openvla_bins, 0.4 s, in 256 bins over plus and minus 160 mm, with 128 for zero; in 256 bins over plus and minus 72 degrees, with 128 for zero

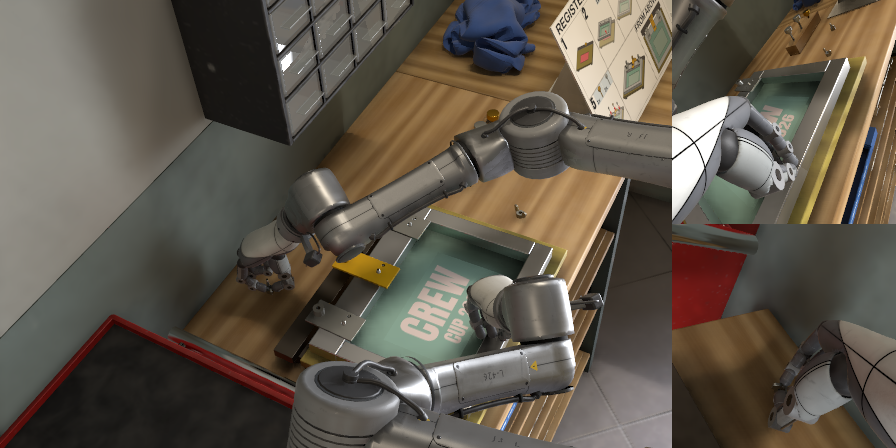R -113 111 1430, 11 67 73, -99 1 14, 0, tips 18 39 122, 19 63 123, 7 47 72, -11 44 63. L 248 162 1253, 11 67 74, 36 67 -66, 0, tips 18 -47 132, 24 -56 134, 6 -58 134, -11 -61 131. Base. Camera 1926, -11 -68 -73

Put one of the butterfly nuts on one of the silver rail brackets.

127 119 119 128 128 128 1 128 128 128 128 128 128 128 129 127 128 129 127 128 128 128 128 128 128 1 128 129 128 128 128 128 128 128 128 128 128 128 128 128 128
